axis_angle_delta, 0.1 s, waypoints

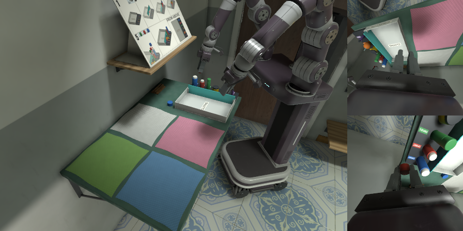R 428 -215 121, 23 -4 -97, 18 98 1, 26. L 441 188 216, 16 -34 -93, 90 45 -1, 15. Base. Camera 794 890 704, -13 -76 -64, -98 18 -1

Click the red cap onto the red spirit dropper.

right position: -0.4 1.0 0.3; rotation: -0.09 -0.12 -0.99 6.8; gripper: 0.0
left position: 0.0 0.1 0.0; rotation: 0.61 -0.46 0.65 0.3
base: 0.0 0.0 0.0
